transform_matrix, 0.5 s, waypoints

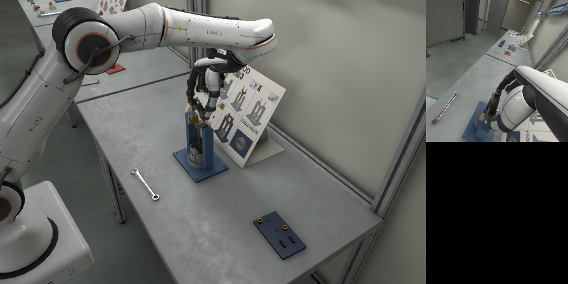R 636 80 234, -30 5 -95, 12 99 1, 52, tips 21 16 177, 21 115 178, 9 64 89, -15 61 79, -31 59 72. Base. Camera 127 -633 778, 49 62 -62, 78 -62 0
matrix: -0.947 0.122 -0.296 0.636 0.112 0.992 0.049 0.080 0.300 0.013 -0.954 0.234; gripper: 0.052; thumb: 0.021 0.016 0.177; index: 0.021 0.115 0.178; middle: 0.009 0.064 0.089; ring: -0.015 0.061 0.079; little: -0.031 0.059 0.072
base: 0.000 0.000 0.000

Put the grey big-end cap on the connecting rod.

matrix: -0.948 0.123 -0.295 0.637 0.113 0.992 0.050 0.080 0.299 0.014 -0.954 0.221; gripper: 0.037; thumb: 0.023 0.045 0.173; index: 0.024 0.085 0.173; ring: -0.014 0.060 0.080; little: -0.030 0.059 0.072
